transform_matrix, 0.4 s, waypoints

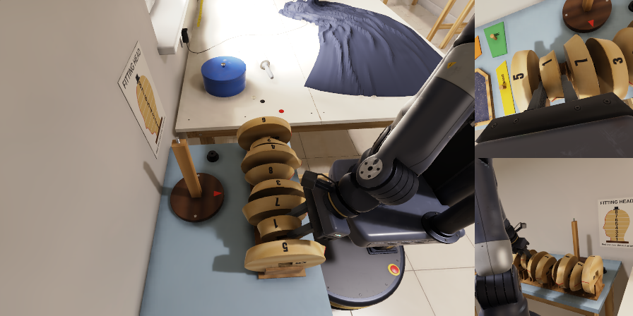R 372 172 117, 57 0 -82, 1 -100 1, 31. Base. Camera 489 367 627, 0 -62 -79, -100 4 -3
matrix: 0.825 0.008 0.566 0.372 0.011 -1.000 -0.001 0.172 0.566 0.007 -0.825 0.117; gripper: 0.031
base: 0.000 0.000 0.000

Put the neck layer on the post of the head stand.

matrix: 0.802 -0.023 0.597 0.398 -0.129 -0.982 0.136 0.153 0.583 -0.186 -0.791 0.214; gripper: 0.020
